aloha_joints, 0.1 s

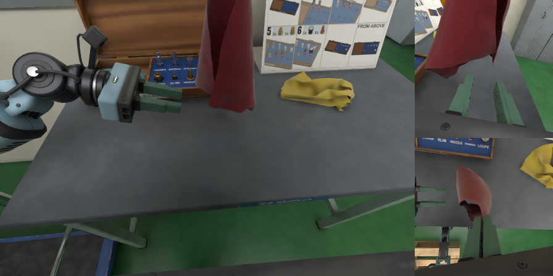R joints 169 4 -97 53 -60 116 30, 531 -65 350, 6 -12 -99, 35 -93 13, 2. L joints 102 47 -63 110 -52 43 -50, 504 40 121, -1 -96 -26, -100 1 0, 31. Torso joints 263. Base. Head -4 53. Camera 231 -5 354, 60 -4 -80, -7 -100 0
[1.781, 0.822, -1.106, 1.913, -0.916, 0.759, -0.878, 0.28, 2.944, 0.078, -1.694, 0.926, -1.046, 2.021, 0.518, 0.01, 0.263, 0.000, 0.000, 0.000, -0.069, 0.926]

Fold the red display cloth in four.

[1.781, 0.822, -1.106, 1.913, -0.916, 0.759, -0.878, 0.28, 2.944, 0.078, -1.694, 0.926, -1.046, 2.021, 0.520, 0.00, 0.263, 0.000, 0.000, 0.000, -0.069, 0.926]
